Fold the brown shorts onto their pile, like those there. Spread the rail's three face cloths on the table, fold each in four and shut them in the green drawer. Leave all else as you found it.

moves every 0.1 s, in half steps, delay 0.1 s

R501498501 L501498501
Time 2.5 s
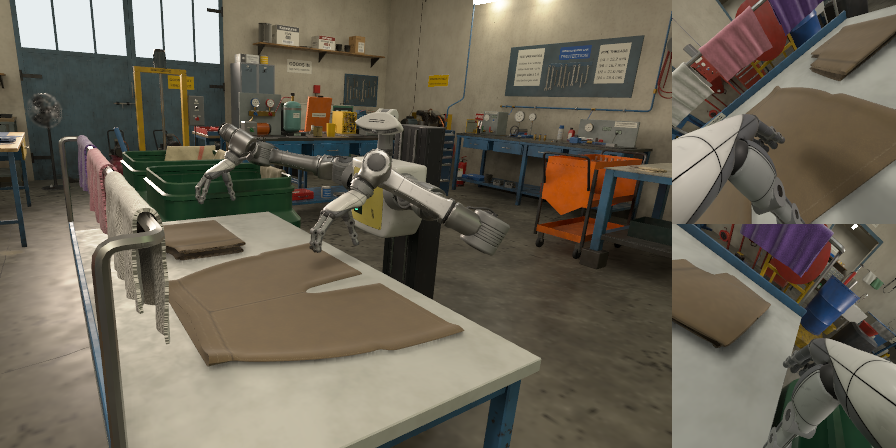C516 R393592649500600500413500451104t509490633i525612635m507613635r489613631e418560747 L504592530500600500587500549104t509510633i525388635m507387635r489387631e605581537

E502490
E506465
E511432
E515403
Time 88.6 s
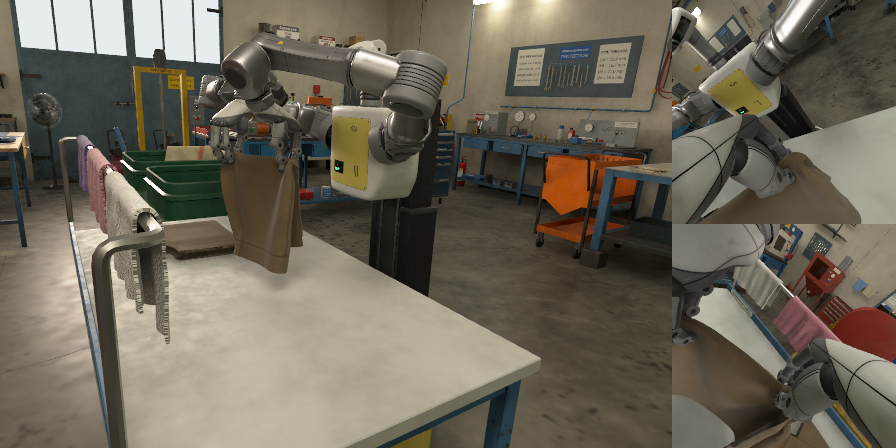C516 R435537529500600500446500416003t518544633i526564635m506564636r489559632e402499627 L473537504499600500445500416001t517458634i527441636m507440636r489444631e539491468

R480490495500484500500t504532484m500486494 L494490517500484500500t505463481
R482492496500484500500t504532483i497477490 L494492517500484500500t505463481
R482494496498486499500t504532483 L493494514500484500500t505463481
R484494497497486501500t504532483i501476490r500499499 L493494514502486501500t505462480m499513494r500503499
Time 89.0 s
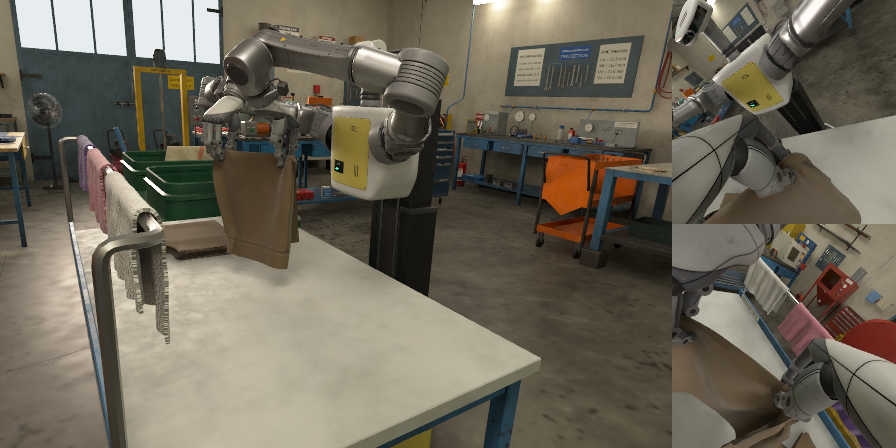C516 R431536527500600500456500410003t518544633i522564636m506563636r489557632e401500629 L471536507500600499455499411002t517458634i526441637m507440635r489444630e540490468

R486494498500488500500t504532483r500498499 L495494515502486501500t505462480
R487496498500488500500t504532483 L496496513500488500500t505462480
R489498499500490500500t504533483 L496498513500490500500t505462480m498513494
R489498499500492500500t504533483 L494498513500490500500t505462481i494525488
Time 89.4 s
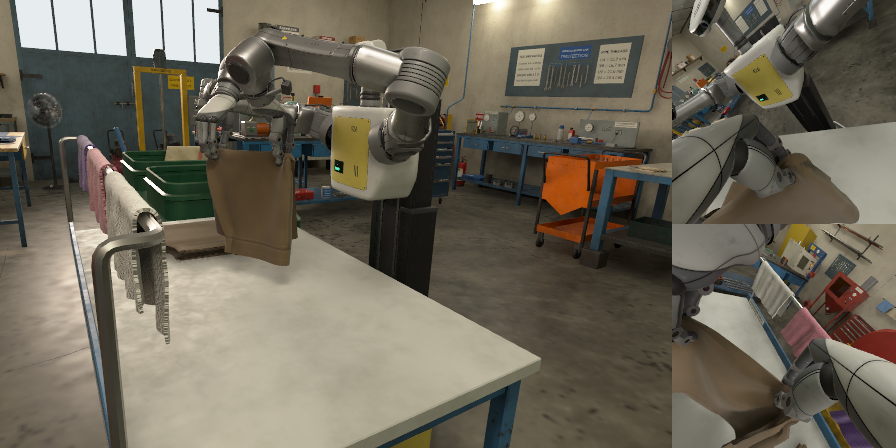C516 R428535526500600500463500407002t518544633i518564635m506562636r489556631e400501630 L470535509500600500463500407001t517458634i526441637m508440636r488444631e540490468

R491496500500494500500t504533483m500488494 Lt505462481r500504499
Rt504533483 Lt505462480
Rt504533483 Lt505462480
Rt504533483 Lt505462480r501504498
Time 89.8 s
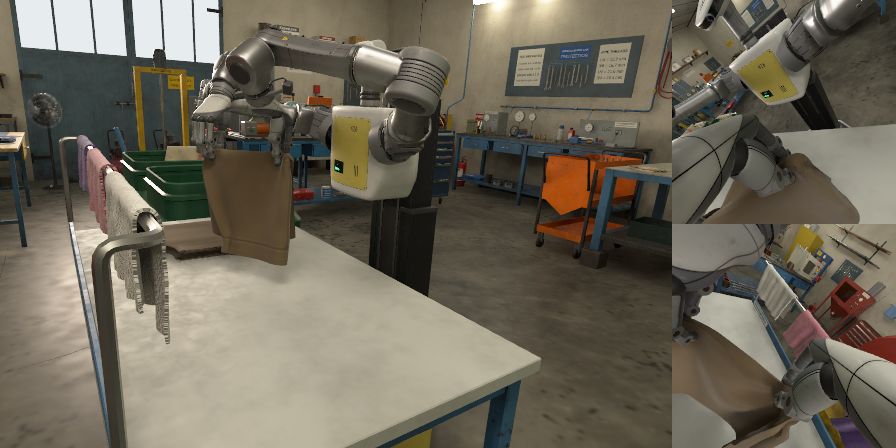C516 R427535525500600500468501405002t518544633i518564636m506562636r489556631e400501630 L469535511500600500467500406001t517458634i526440637m507440636r488445631e540490468

Rt504533483 Lt505462480
Rt504533483 Lt505462480
Rt504533483 Lt505462480
Rt504533483 L502498505t505462480
Rt504533483 Lt505462480m498514493
Rt504533483 Lt505462480
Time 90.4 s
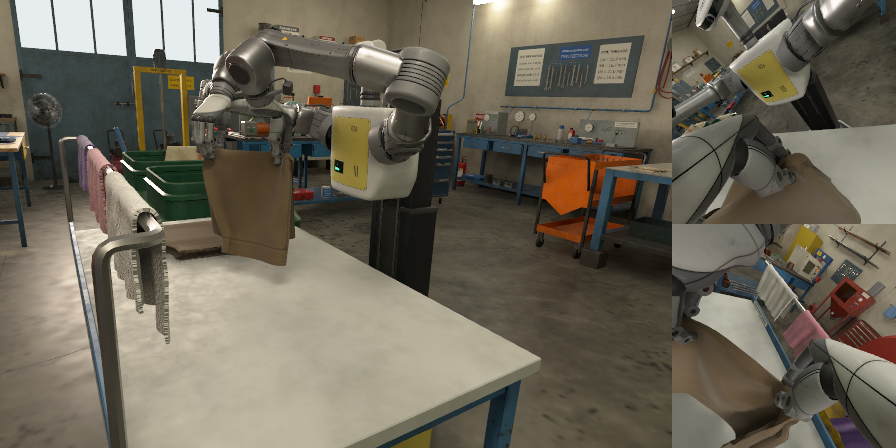C516 R427535525500600500468500405002t518544633i518564636m506562636r489556631e400501630 L469535511500600500467500406001t517458634i526440637m507440636r489445631e540490468

Rt504533483 L501498503500498500500t505462480
Rt504533483 Lt505462481
R501498503t504533483 Lt505463481
Rt504533483 Lt505462481
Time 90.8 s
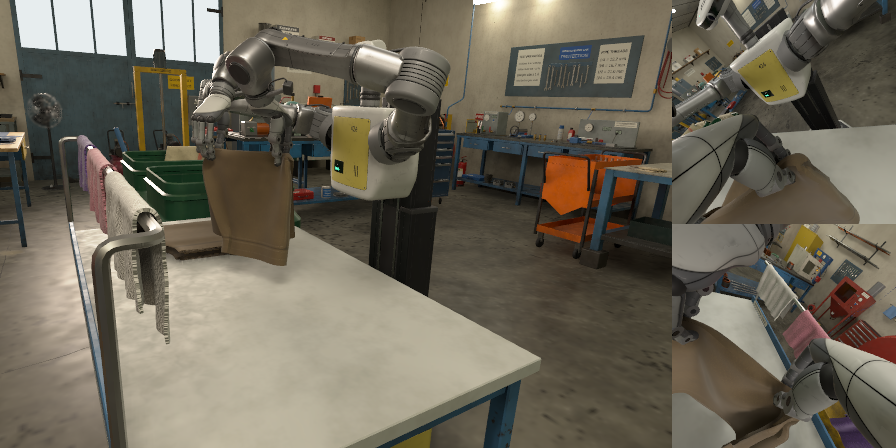C516 R427535525500600500468500405002t518544633i518564636m506562636r489556631e400501630 L469535511500600500468500405001t517458634i526440637m505440636r489446630e540490468

Rt504533483 Lt505462480
Rt504533483 Lt505462480
Rt504533483 Lt505462480
Rt504533483 Lt505462480
Rt504533483 Lt505461480
Rt504533483 Lt505462480
Rt504533483 Lt505461480i494525488
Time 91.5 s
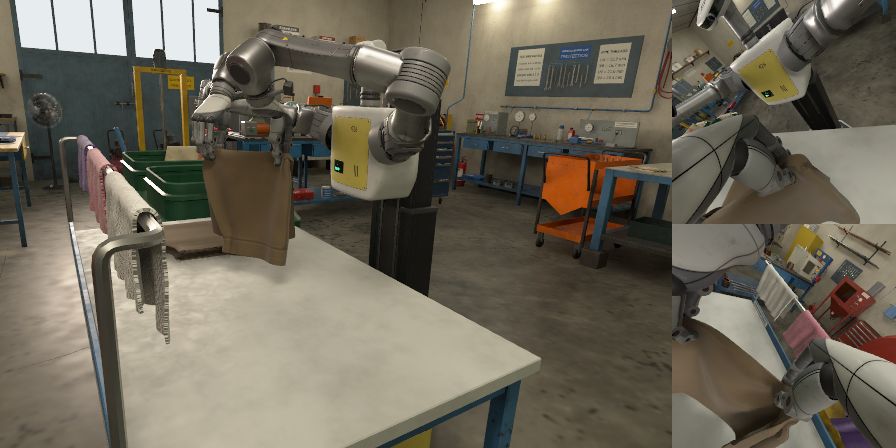C516 R427535525500600500468500405002t518544633i518564636m506562636r489556631e400501630 L469535511500600500468500405001t517458635i526441637m505441636r489446630e540490468

Rt504533483 Lt505461480
Rt504533483 Lt505461480
Rt504533483i503476490 Lt505461480
Rt504533483 Lt505461480
Rt504533483 Lt505461480
Rt504533483 Lt505461480
Rt504533483 Lt505461480
Rt504533483 Lt505461480
Rt504533483 Lt505461480
R499498502498498499500t504533483 L500496504t505461480
R496496500497496501500t504533483 L497494507500496500500t505461480
R491496500499494502500t504533483 L493494510500492500500t505461480
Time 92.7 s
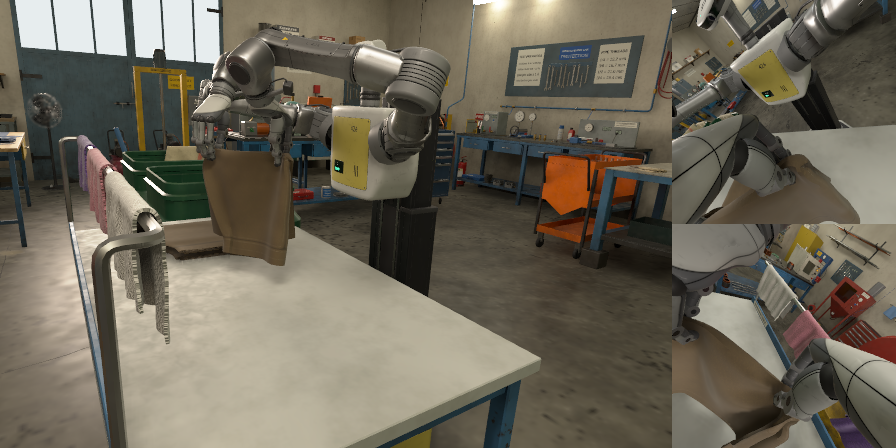C516 R427535525500600500468500405002t518544633i518564636m506562636r489556631e400502630 L469535511500600500468500405001t517458635i526441637m505441636r489446630e540490468

R490496497499492502500t504533483 L493496510500490500500t505461480
R488496497500490500500t504533483 L493496510500490500500t505461480
R488496497500490500500t504533483 L493496510500490500500t505461480
R487496496500490500500t504533483 L491496514499488502500t505461480
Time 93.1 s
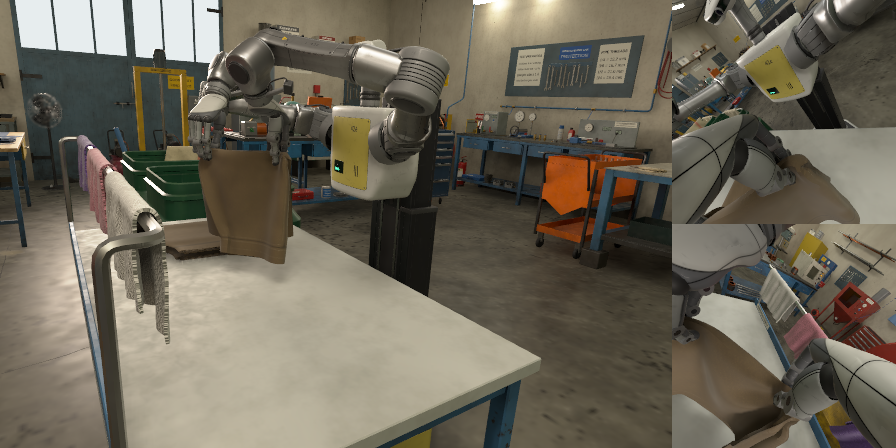C516 R424535524500600500475500403002t518545633i518564636m506562636r489556631e399502631 L467535512500600500475500403001t517458635i526441637m505441636r489446630e540490468

R487496496498488499500t504533483m500487494 L491496514499488502500t505461480
R485496495498488499500t504533483 L490494515500488500500t505461480
R484496497500488500500t504533483 L489496514500488500500t505461480
R482496496499486502500t504533483 L486496515500486500500t505461480
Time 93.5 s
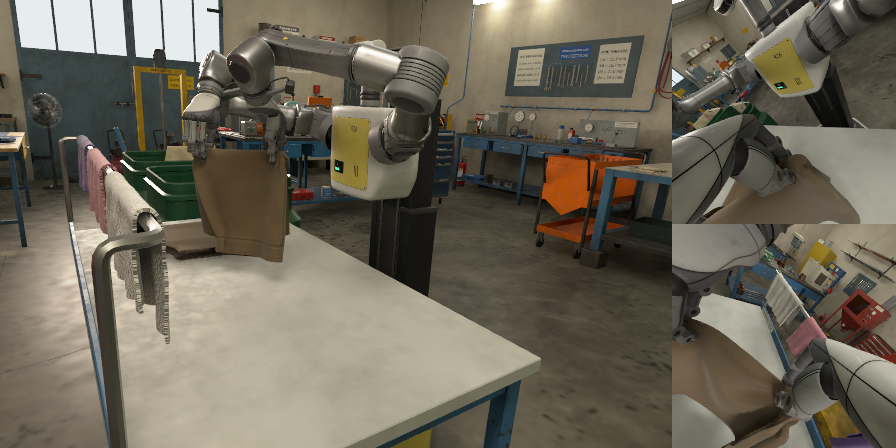C516 R421535522500600499482500402002t518545633i518564636m506562636r489556631e399503631 L465534514500600500482500402001t517458635i526442637m505441636r489446630e539489469

R482498496499486502500t504533483 L485496517500486500500t505461480e494492504
R481498498500486500500t504533483 L484496519499484502500t505461480
R481496498500484500500t504532483r500499500 L484496519499484502500t505461479
R482494496498484499500t504532483 L483496521500484500500t505461479
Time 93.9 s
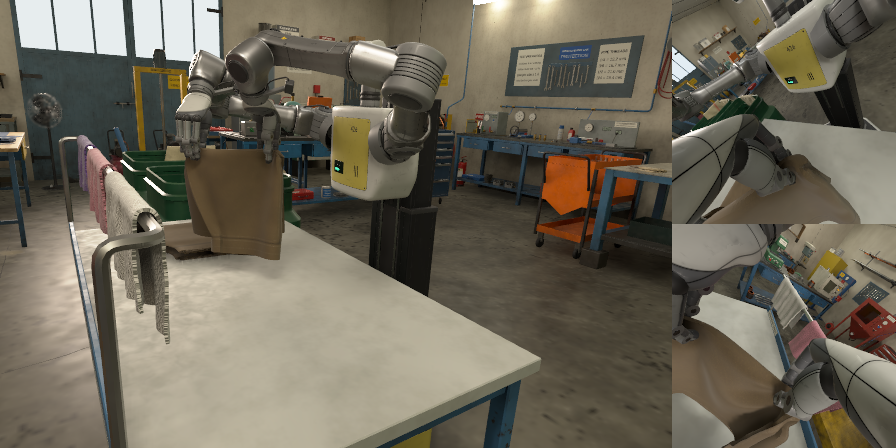C516 R417535521500600500493500400002t518545633i518564636m506562636r489556631e399505630 L461534518500600500494500400001t517458635i526442636m505441636r489446630e538488469

R482496496498484499500t504532483e502502492 L482496523500484500500t505461480
R481498498500484500500t504532483 L480498524499484502500t505461480
R479498499499482502500t504532483 L480498524499482502500t505461480
R479498497499482502500t504532483 L480498524502482501500t505461480
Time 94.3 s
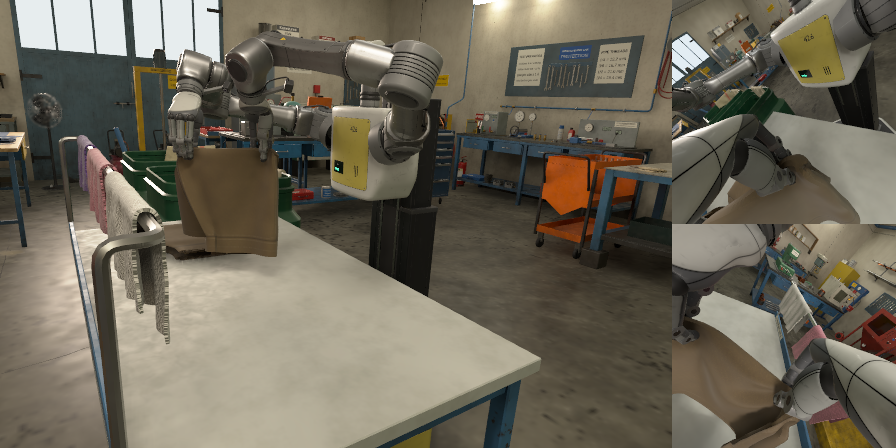C516 R413534519500600500504500400002t518545633i518564636m506562636r489556632e399505630 L457534521500600500504500400001t517458635i526442636m505441636r489446630e537487470

R479496497500482500500t504532483 L477496524502482501500t505461479
R479496499500482500500t504532483 L474496525499480502500t505461479
R478498500500482500500t504532483 L473498529499480502500t505461480
R479498501500480500500t504532483 L474498532499480502500t505461480e480488508
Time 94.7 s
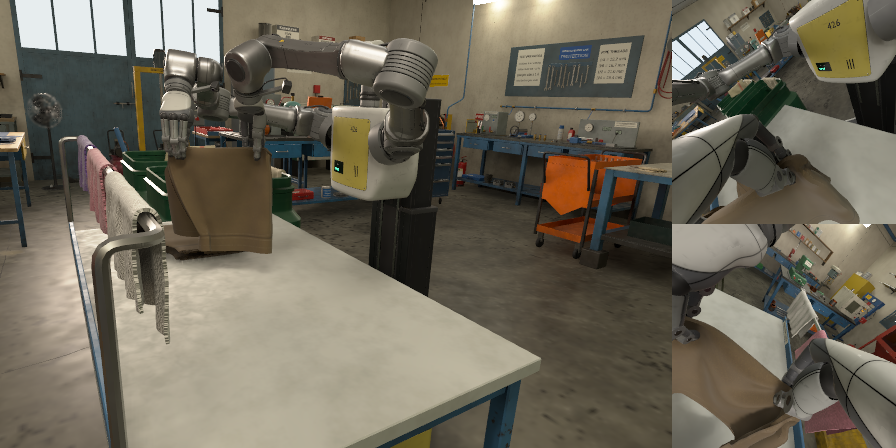C516 R408534518500600500519500402002t518545633i518564636m506562636r489556632e400507627 L451534526500600500519500402001t517458635i526442636m505441636r489446630e533486471

R480500499500478500500t504532483 L471500533500478500500t505461480e480484510
R479502499500476500500t504532483 L468500534502476501500t505461480
R477502498500476500500t504532483 L465502536501474503500t505461480
R478504500499476502500t504532483 L463504535499474502500t505461480
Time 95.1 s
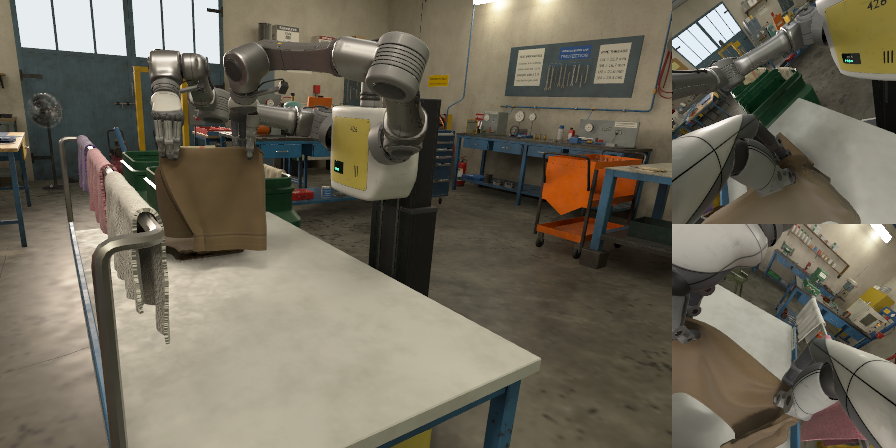C516 R404535517500600500533500405002t518545633i518564636m506562636r489556632e401508625 L446535531501600500533500405001t517458635i526442636m505441636r489446630e530483472

R479506503499476502500t504532483 L462506537499476502500t505461480
R479506507500478500500t504532483 L463506540499478502500t505461480
R479508512500482500500t504532483 L466508539499480502500t505461480
R478508518500486500500t504532483 L467510537499484502500t505461480e464490516
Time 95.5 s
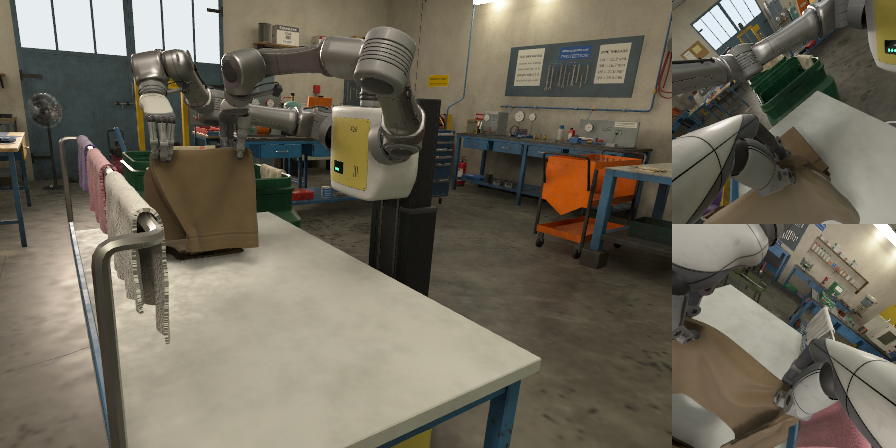C516 R398537517500600499550499413001t518546633i518565636m506562636r489556632e402510620 L436536539500600500550500413001t517458635i526442636m505441636r489446630e522481476

R477510524500490500500t504532483 L469510536501490503500t505461480e463490518
R478514532500494500500t504532483 L473514538499494502500t505461480
R478520536t504532483 L474520541t505461480
R474528541498500499500t504531483 L475530543t505461480
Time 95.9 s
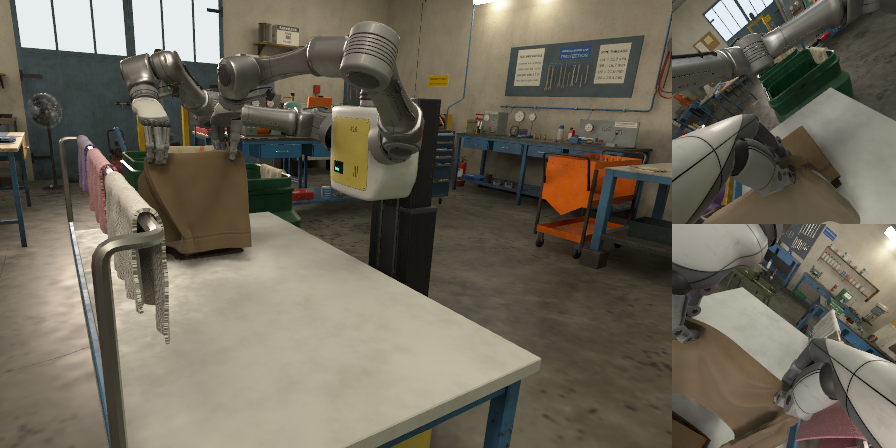C516 R393540522500600499555499417001t518546633i518565636m506562636r489556632e401513624 L430540546501600500555499417001t517458635i526442636m505441636r489446630e515479479

R473538542496500498500t504531483e485526541 L474538545498498499500t505461480
R473544547495498497500t504531483 L474544545496498498500t505461480
R473546547495498497500t504531483 L473546547496500500500t505461480
R473546547495500496500t504531483 L473548547496500500500t505461480
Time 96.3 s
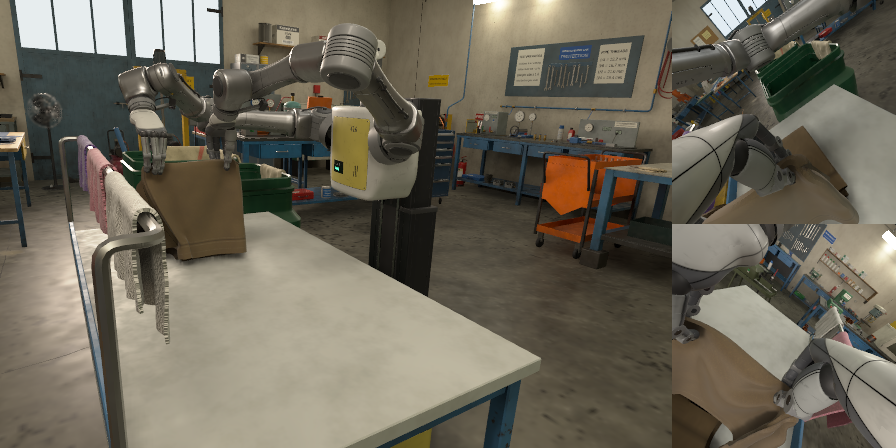C516 R387548531502600496556496417001t518546633i518565636m506562636r489556632e397519634 L424548555502600498556497417001t517458635i526442636m505441636r489446630e504480484

R474544545495500496500t504531483 L474544545496500498500t505461480e441508536
R475540543495500496500t504531483 L475540543495500497500t505461480
R476538542494500495500t504531483 L475538543494500499500t505461480
R476536542494500495500t504531483 L477536542494500499500t505461480
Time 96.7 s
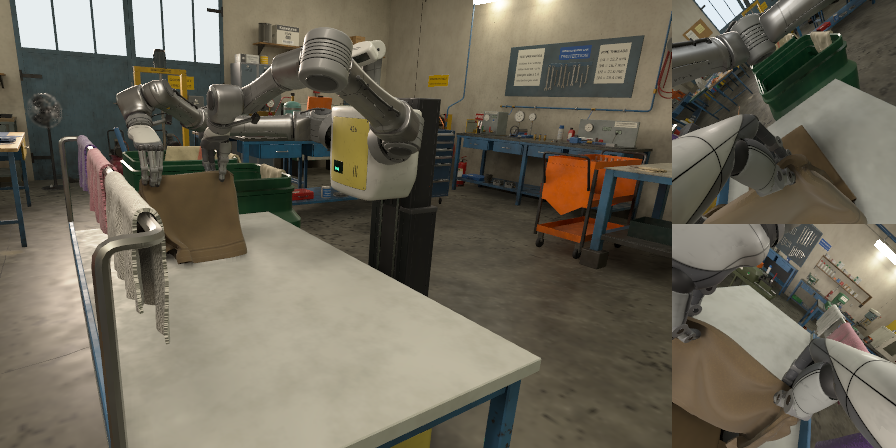C516 R382558540505600492555491417001t518546633i518565636m506562636r489556632e395527643 L418557564504600495556493417001t517458635i526442636m505441636r489446630e492481492

R476534540493500497500t504531483 L476536540495500497500t505461480
R476532540493500497500t504531483 L476534540495500497500t505461479
R477532538492500494500t504531483i503474489 L477534538493500497500t505461479
R478530536492500494500t504531483 L479532539493500497500t505461480e453512546
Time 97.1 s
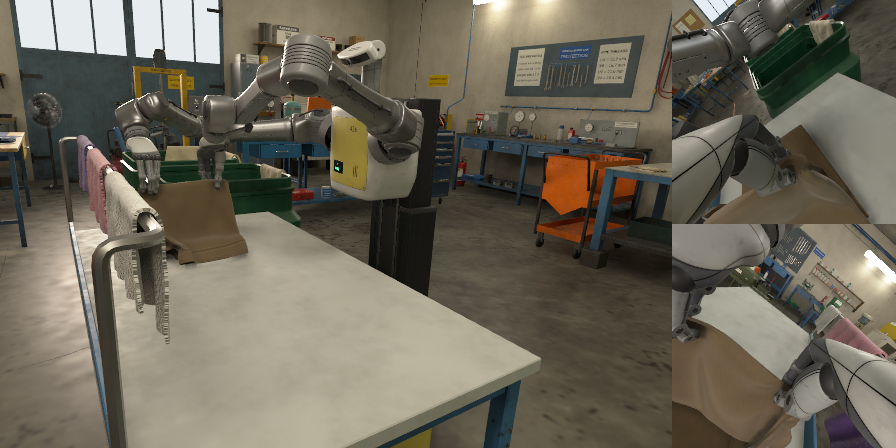C516 R376565548508599487555485418001t518546633i518565636m506562636r489556632e394534651 L413565572507599491555489418001t517458635i526442636m505441636r489446630e482484500

R478530536494500495500t504531483r500499500e501522521 L480532537493500497500t505461480
R481530535494500495500t504533482m499484492r500497499e502522519 L480530532495500497500t505461480
R482530533491500496500t504534482i492478490r500496499e501524516 L481528531495498497500t505461480
R483528530491498496500t504534482i491479491m498483492e504522515 L483528530493498497500t505461479
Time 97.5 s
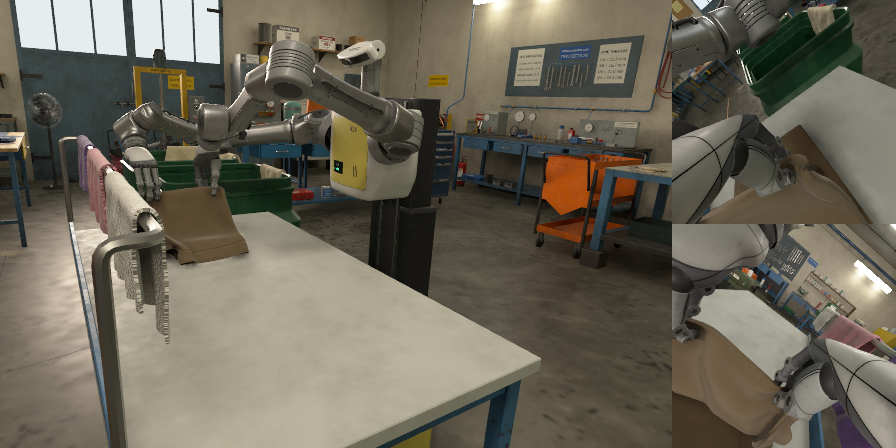C516 R371572555512597481554478419002t518545633i530561636m507565637r489557632e395539657 L408572579510599486555483418001t517458635i526442636m505441636r489447630e474486509

R483528530494498495500t504534482i494477490 L483526530492500498500t505461479
R484526528494500495500t504534482i502475489 L484526528494500499500t505461480
R483526525494500495500t504534482 L485526526495500497500t505461480
R486526524494500495500t504534482 L486524524493500497500t505461480
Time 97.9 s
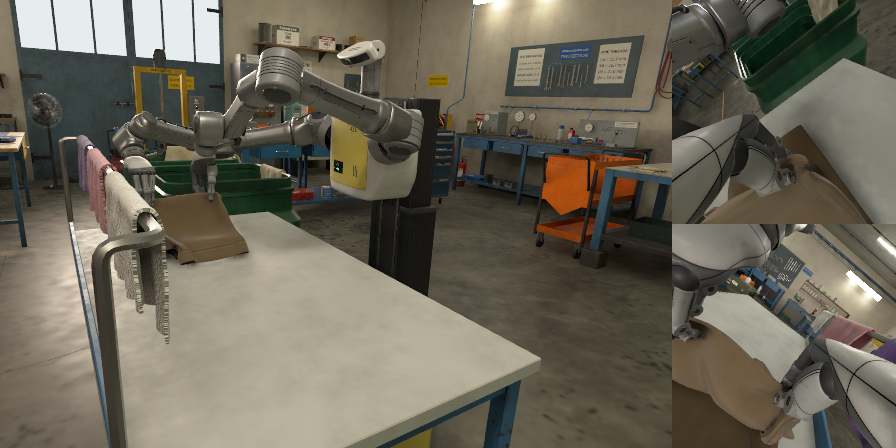C516 R368578560516596476554472420000t518545633i518563636m505560636r489554631e395542660 L404577585512598482555478419001t517458635i526442636m505441636r489447630e469489515

R487524523493500497500t504534482i502475489 L486524524493500497500t505461480
R490522522493500497500t504533482 L489522523495500497500t505461480
R490520520495500497500t504533483 L490522520495500497500t505461480
R491520518495500497500t504533482 L491520518495500497500t505461480
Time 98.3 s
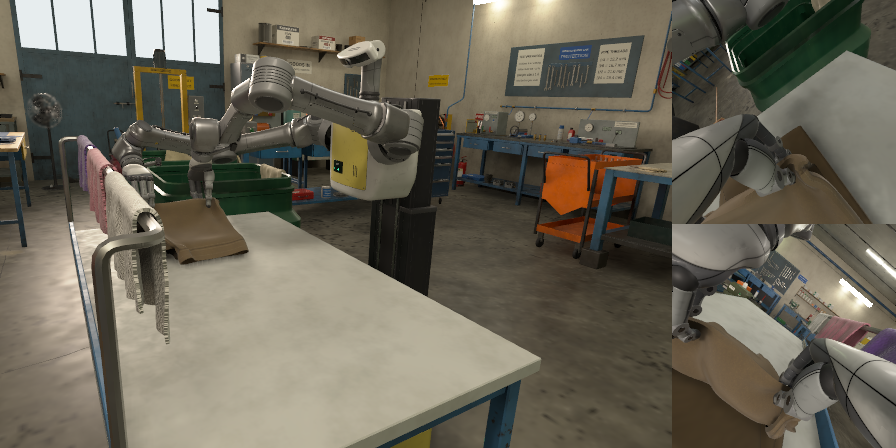C516 R364584566519594471552465422001t518545633i525563636m505562636r489555632e397547663 L401583590516596477554472420001t517458635i526442636m505441636r489447630e463494525

R491520518495500497500t504534482 L492520516495500497500t505461479
R492520516497500496500t504534482 L492518516496500500500t505461480
R494520513497500496500t504534482 L493518514496500500500t505461480e485516531
R495516511496500498500t504534482 L494516513496500498500t505461480e486518529
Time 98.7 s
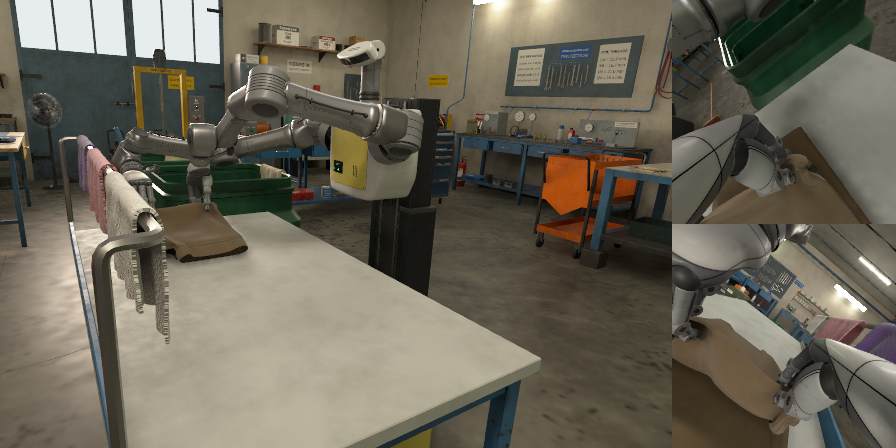C516 R362588569522592468551461423001t518545633i525562636m505562637r489555632e397550663 L398588594518595474553468422001t517458635i526442636m505441636r489447630e460497531

R497516512t504534482 L497516512496500498500t505461480e488520525
R497510510498500499500t504534482 L498510508t505461480e492514516
R500504504t504534482 L500504504t505461480
Rt504534482 Lt505461480
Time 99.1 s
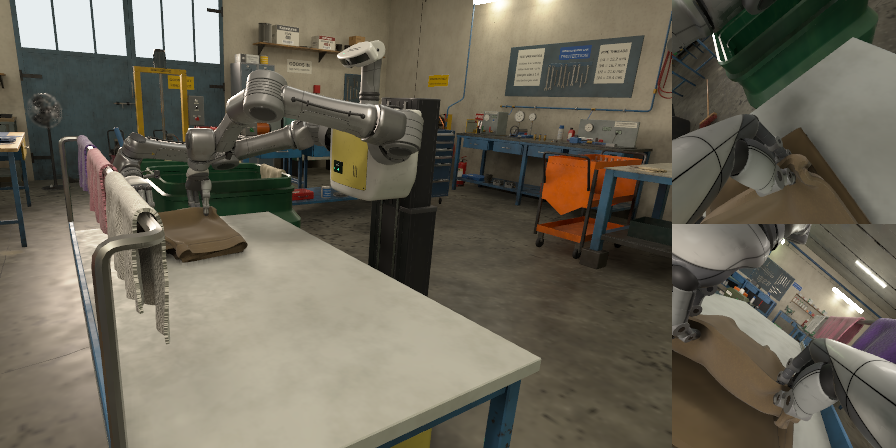C516 R361591571523591466551459424001t518545633i525562636m505562637r489555632e398551663 L397591596519594472553466422001t517458635i526442636m505441636r489447630e458499534

Rt504534482 Lt505461480
R504498500t504534482 Lt505461480
Rt504534482 Lt505461480
Rt504534482 Lt505461480
Rt504534482 L504498497t505461480
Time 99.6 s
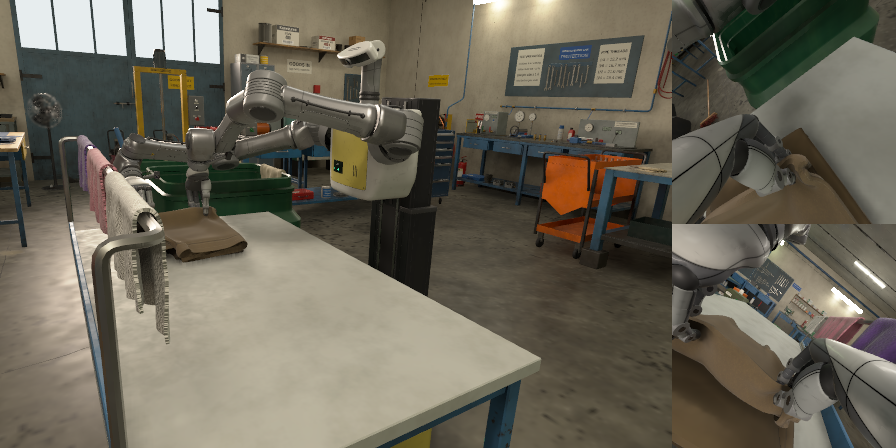C516 R361592571523591466551459424001t518545633i525562636m505562637r489555632e398551663 L397591596519594472553466422001t517458635i526442636m505441636r489447630e458499534

Rt504534482 Lt505461480
Rt504534482 L505498498t505461480
Rt504534482 Lt505461480
Rt504534482 Lt505461480
Rt504534482 L503498499t505461480
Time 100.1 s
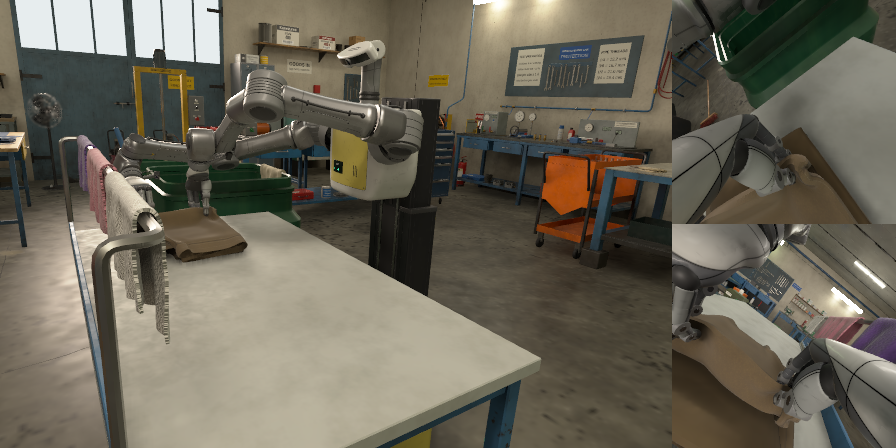C516 R361592571523591466551459424001t518545633i525562636m505562637r489555632e398551663 L397591595519594472553466422001t517458635i526442636m505441636r489447630e458499534

R501498503t504534482 L502500501498500499500t505461480
R499500506498500499500t504534482 L500500504t505461480
R500500509t504534482 L499502511496500498500t505461480
R499502511498500499500t504534482 L498504513496500498500t505461480
R498502513498500499500t504534482 L498504514496500498500t505461480
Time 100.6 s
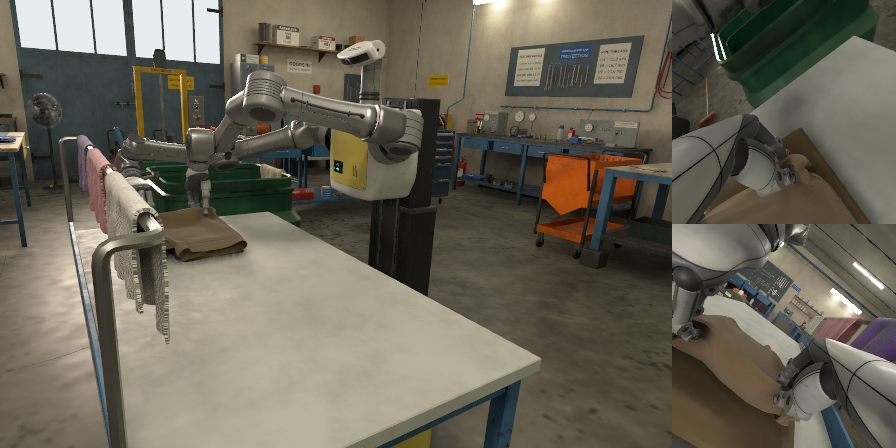C516 R360592572523591465551458425001t518545633i525562636m505562637r489555632e398552664 L397592597520593470552464423001t517458635i526442636m505441636r489447630e457500537

R498502514496500498500t504534482 L498504514496500498500t505461480
R498502514t504534482 L498506514495502497500t505461480
R497504516498500499500t504534482 L498506514495502497500t505461480
R495504515498500499500t504534482 L497504516496500498500t505461480
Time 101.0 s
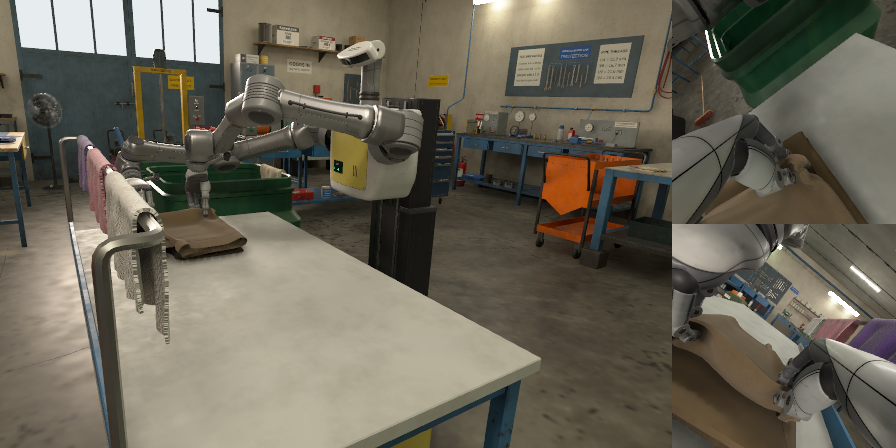C516 R359593575524590463550456426001t518545633i525562636m505562637r489555632e398553665 L396593599522592467551461424001t517459635i526442636m505441636r489447630e456503542

R496504513498500499500t504534482 L498504514496500498500t505461480
R498504513498500499500t504534482 L496504513496500498500t505461479
R498504513499500497500t504534482 L497506512496500498500t505461480
R499502511t504534482 L500502509496500498500t505462480
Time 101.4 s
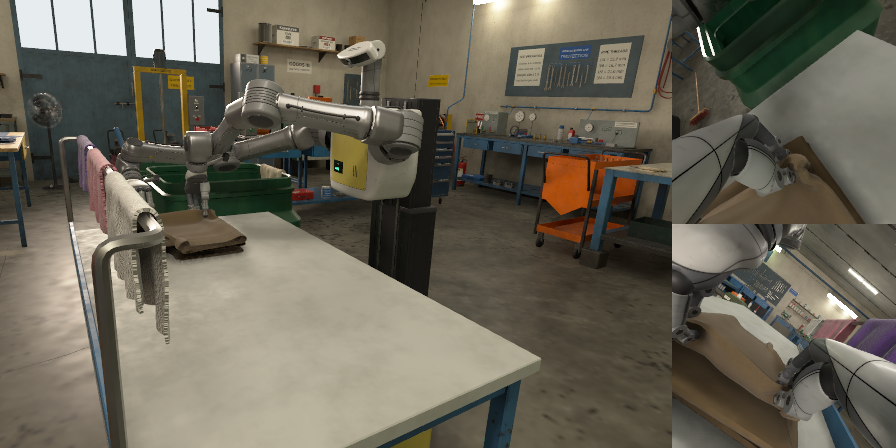C516 R358594578525589462550454426001t518545633i525562636m505562637r489556632e399553665 L394595602523591465550458425000t517458634i526442637m505441636r489447630e455505546

R501500507498500499500t504534482 L501502507t505462480
Rt504534482 L502500505498500499500t505462480
Rt504534482 Lt505462480
Rt504534482 Lt505462480
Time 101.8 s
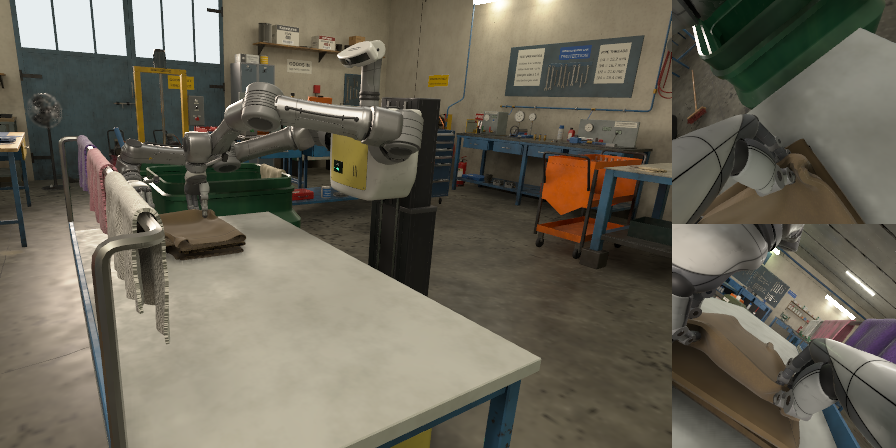C516 R357595579526588461549453427001t518545633i525562636m505562637r489556632e399554666 L394595604525590463550456425000t517458634i526441637m505441636r489447630e454506549

Rt504534482 L503498499t505462480
Rt504533483i496477490 Lt505463480
Rt502521489i497485493m501493495r500504500 Lt503475488i496515493m501506496r499495501
R502498501t498497498i501502498m501506498r500516501 Lt499500497i498495498m501492498r499484502
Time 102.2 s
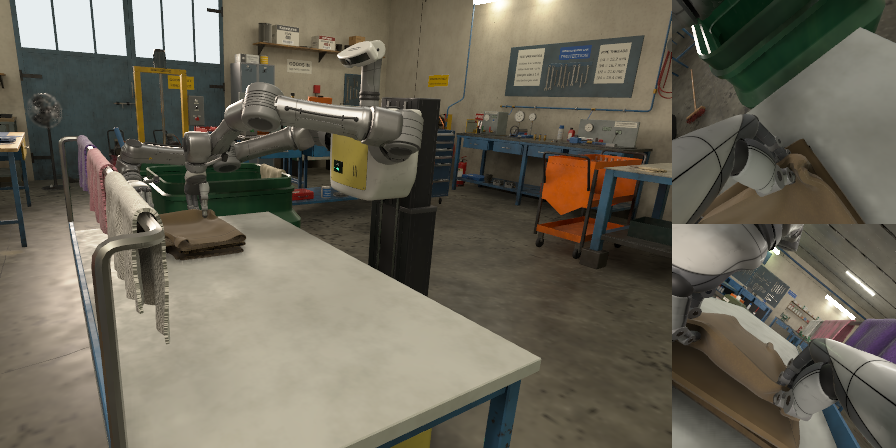C516 R357595579526588461549453427001t518545633i520563636m505561636r489556632e399554666 L394595604524590463550456425001t517458634i526441637m505440636r489446630e454506549

Rt496480501i504515499m501513499r500520500 Lt497518500i499483500m501484499r500479501
Rt496477502i502517500m501515500r500516499 Lt497521500i499482500m500485499
Rt496478501i501515500m501513500r500509498 Lt496522501i499482499m500486500r500489500
Rt499491500i501505500m500506500r500506499 Lt499508500i500493499m500494500r500494500
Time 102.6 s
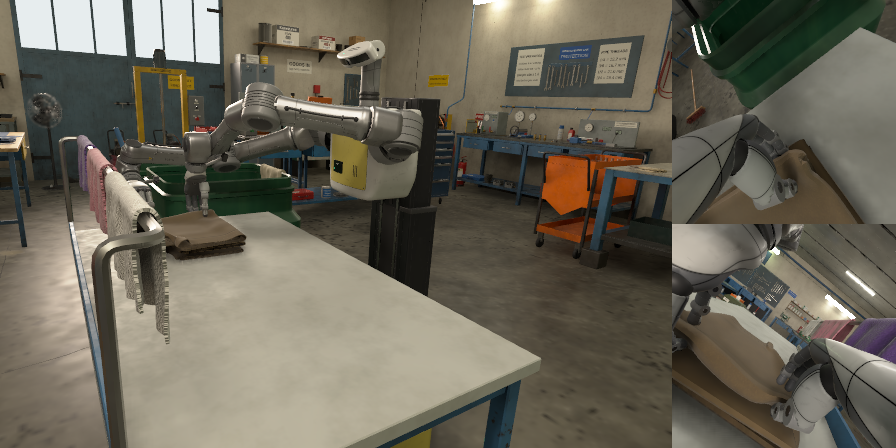C516 R357595580526588461549453427038t514524634i525579635m507577635r489576631e399554665 L394595604525590463550456425037t514477634i525423636m506424635r489425631e454506549

Rt500499500 Lt500501500i500498499
Ri500499500 Li500502500r500498500
hold
hold
hold
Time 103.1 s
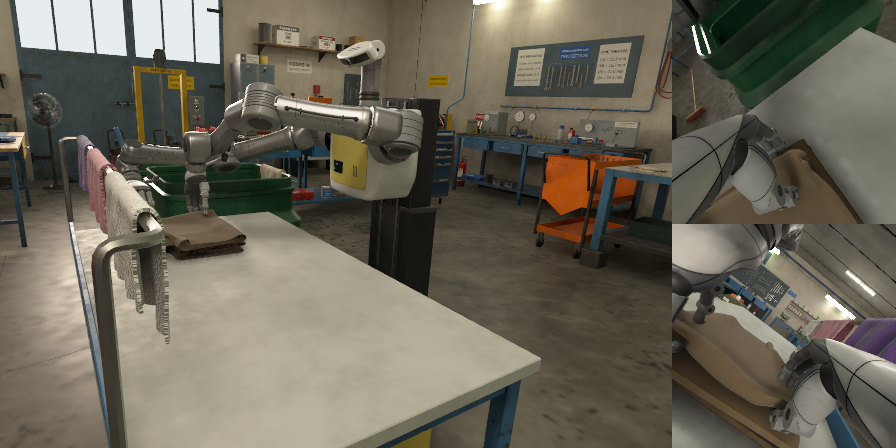C516 R357595579526588461549453427040t514523634i525579635m506579635r489580631e399554665 L394595604524590463550456425040t514478634i524422635m506421635r489421631e454506549

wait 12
R508496497
hold
hold
hold
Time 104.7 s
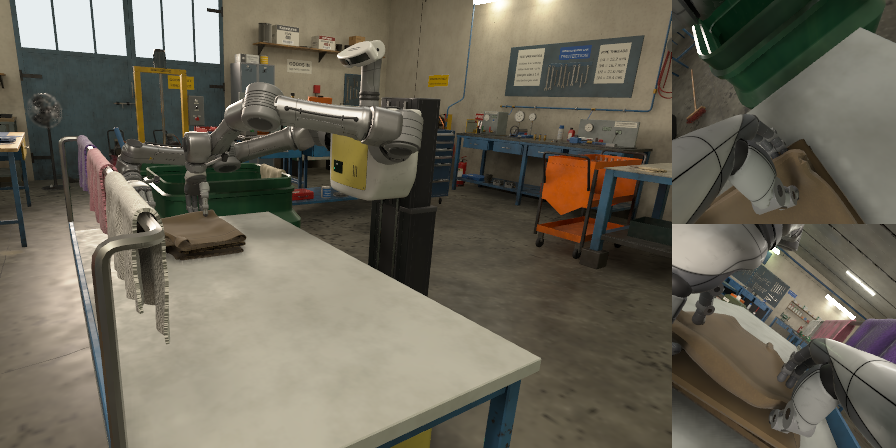C516 R357595579526588461549453427040t514523634i525579635m506579635r489580631e399554666 L394595604524590463550456425040t514478634i524422635m506421635r489421631e454506548

R499496506 L499496506
R497494512 L497494512
R494492517 L494494517
R493492519 L492492516
R494492517e495488493 L494492517
